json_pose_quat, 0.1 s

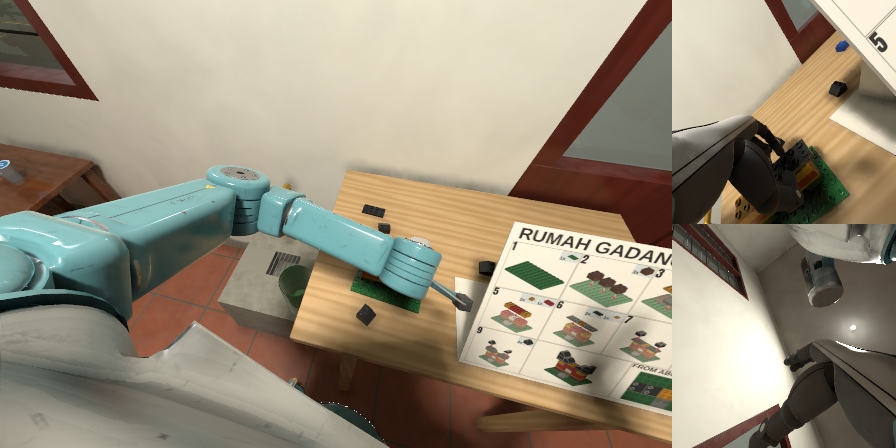R 376 -242 430, 90 21 38, -43 54 72, 96, tips 15 -12 123, 21 106 124, 4 106 125. L 459 23 72, 1 -5 -100, -99 -13 0, 16, tips 17 -25 106, 18 -67 109, 6 -45 63. Base. Head 29 52. Camera 144 37 586, 55 30 -78, 48 -88 0
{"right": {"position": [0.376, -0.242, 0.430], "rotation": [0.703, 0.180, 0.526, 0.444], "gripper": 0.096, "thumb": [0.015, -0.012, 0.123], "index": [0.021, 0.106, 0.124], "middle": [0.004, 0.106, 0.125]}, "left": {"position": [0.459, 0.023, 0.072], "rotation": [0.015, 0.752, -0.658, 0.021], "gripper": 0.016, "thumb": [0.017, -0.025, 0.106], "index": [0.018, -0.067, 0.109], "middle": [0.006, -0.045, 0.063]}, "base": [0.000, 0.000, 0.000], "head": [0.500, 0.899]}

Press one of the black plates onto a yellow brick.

{"right": {"position": [0.377, -0.242, 0.430], "rotation": [0.702, 0.180, 0.527, 0.444]}, "left": {"position": [0.459, 0.023, 0.063], "rotation": [0.017, 0.752, -0.659, 0.018], "gripper": 0.001, "thumb": [0.017, -0.035, 0.103], "index": [0.019, -0.055, 0.104]}}
